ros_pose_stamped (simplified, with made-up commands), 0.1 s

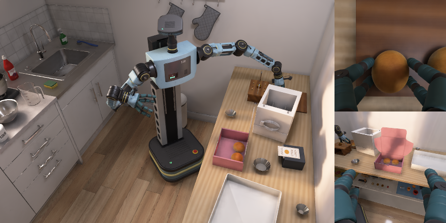R 366 -305 362, 52 77 -38, 84 -55 4, 112, tips 19 -66 131, 19 66 131, -19 66 131, -19 -66 131. L 353 757 33, 24 22 -95, 68 -73 0, 52, tips 18 35 131, 19 -34 131, -19 -36 131, -19 35 131. Base. Camera 1464 -684 1306, -70 30 -65, 45 89 -7
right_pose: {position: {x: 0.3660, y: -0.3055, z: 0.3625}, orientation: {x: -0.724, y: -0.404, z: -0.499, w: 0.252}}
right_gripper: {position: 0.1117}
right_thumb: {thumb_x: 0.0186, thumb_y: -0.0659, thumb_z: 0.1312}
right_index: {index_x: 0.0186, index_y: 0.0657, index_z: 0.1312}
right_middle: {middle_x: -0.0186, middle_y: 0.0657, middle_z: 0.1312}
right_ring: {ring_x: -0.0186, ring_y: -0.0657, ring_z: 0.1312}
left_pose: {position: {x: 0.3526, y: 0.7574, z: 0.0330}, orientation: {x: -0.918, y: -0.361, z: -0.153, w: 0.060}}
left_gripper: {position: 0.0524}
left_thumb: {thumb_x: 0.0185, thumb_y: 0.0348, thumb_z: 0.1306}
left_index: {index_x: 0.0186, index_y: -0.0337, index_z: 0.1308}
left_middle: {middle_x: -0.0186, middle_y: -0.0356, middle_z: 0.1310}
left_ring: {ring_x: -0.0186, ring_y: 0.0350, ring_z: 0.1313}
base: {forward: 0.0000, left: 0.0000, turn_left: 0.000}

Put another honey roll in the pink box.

right_pose: {position: {x: 0.3660, y: -0.3054, z: 0.3625}, orientation: {x: -0.724, y: -0.404, z: -0.499, w: 0.252}}
left_pose: {position: {x: 0.3527, y: 0.7577, z: 0.0608}, orientation: {x: -0.918, y: -0.361, z: -0.153, w: 0.060}}
left_gripper: {position: 0.0369}
left_thumb: {thumb_x: 0.0184, thumb_y: 0.0315, thumb_z: 0.1307}
left_index: {index_x: 0.0186, index_y: -0.0276, index_z: 0.1301}
left_middle: {middle_x: -0.0186, middle_y: -0.0276, middle_z: 0.1302}
left_ring: {ring_x: -0.0186, ring_y: 0.0268, ring_z: 0.1303}
base: {forward: 0.0000, left: -0.0003, turn_left: 0.000}
